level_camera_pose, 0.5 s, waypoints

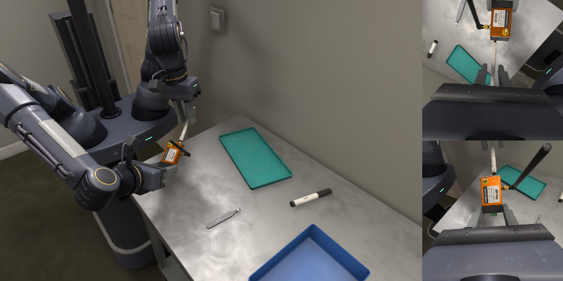R -134 519 505, 44 50 74, 89 -13 -43, 44. L -77 442 619, 17 98 -9, -86 19 47, 24. Camera 643, -1 65 76, 100 2 0
R466630376544550574589487457044 L481611405517598491414519547024

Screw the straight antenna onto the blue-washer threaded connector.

R466626379545542579589486456035 L479606406499595468411514544024
